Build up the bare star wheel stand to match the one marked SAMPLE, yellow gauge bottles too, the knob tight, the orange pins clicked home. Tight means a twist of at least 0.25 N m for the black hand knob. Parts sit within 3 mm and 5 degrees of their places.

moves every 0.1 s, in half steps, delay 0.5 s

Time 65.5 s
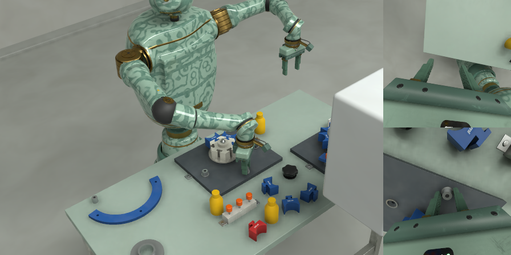C537 R523810590500600501466500406031e456730584 L586779716500600500419500441064e568723786

R371498476
R368500479
R367500477
R367502477
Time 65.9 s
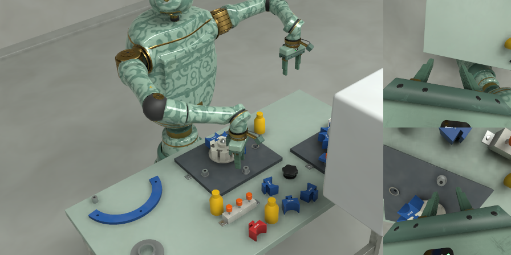C537 R512800589500600500466500406042e441723578 L586779716500600500419499441064e568723786

R367502477500500503500
R367500477
R367500477
R368500479
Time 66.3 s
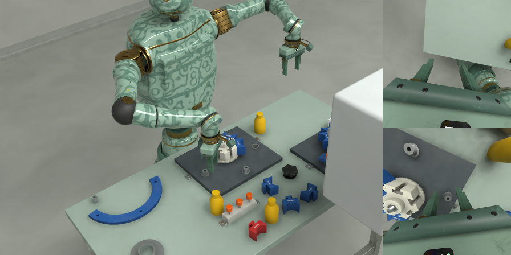C537 R486799584501600501466501406042e414722575 L586779716500600500419499441064e568723786

R368502479
R368502476
R366500476498500501500
R367500477e415510597
